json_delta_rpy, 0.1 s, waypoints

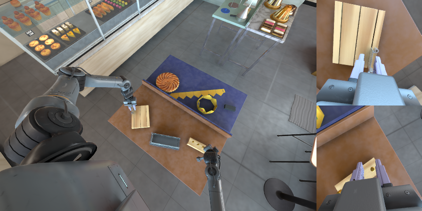R 528 -175 128, 53 -5 -85, -10 -99 0, 32. L 283 470 121, -13 -19 -97, -80 60 -1, 26. Base. Camera 199 45 1022, 27 31 -91, 75 -66 0

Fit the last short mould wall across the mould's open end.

{"right": {"position": {"x": -0.5, "y": 0.2, "z": -0.3}, "rotation": {"roll": 0.3, "pitch": -0.3, "yaw": -0.6}}, "left": {"position": {"x": 1.3, "y": 13.3, "z": -0.1}, "rotation": {"roll": -1.2, "pitch": 1.6, "yaw": 0.6}}, "base": {"forward": 0.5, "left": -0.2, "turn_left": 0.0}}
